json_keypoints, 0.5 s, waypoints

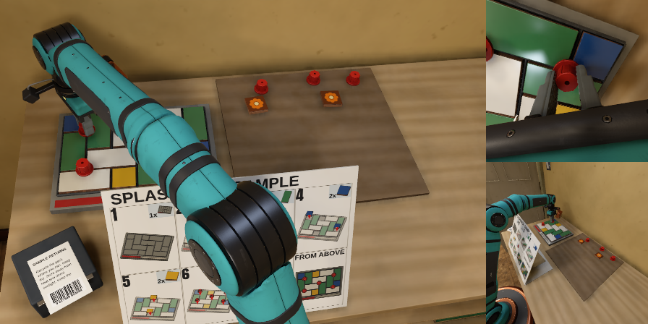R 873 304 48, 0 0 -100, 93 36 0, 25. Base. Camera 111 231 884, 54 -24 -81, -32 -95 6
{"arm": {"points": [873.8, 303.3, 167.6, 852.4, 295.7, 47.6, 894.3, 311.9, 47.6]}, "base": [0.0, 0.0, 0.000]}

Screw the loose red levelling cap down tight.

{"arm": {"points": [872.8, 302.9, 166.9, 859.7, 314.9, 46.9, 886.7, 291.5, 46.9]}, "base": [0.0, -0.1, 0.000]}
